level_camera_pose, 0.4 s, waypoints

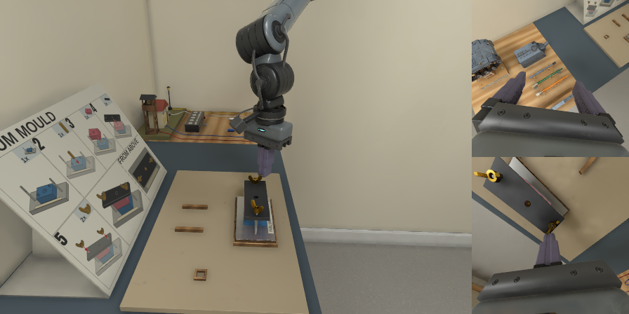R 74 328 583, 0 100 0, -77 -1 63, 0. L 35 184 -82, -56 74 37, 66 14 74, 94. Base. Camera 432, 1 45 89, 100 -2 0
R519582396500600500423499563000 L509546230444574537566514574094 B500500500

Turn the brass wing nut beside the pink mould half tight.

R515582387500600500423500563000 L509546229
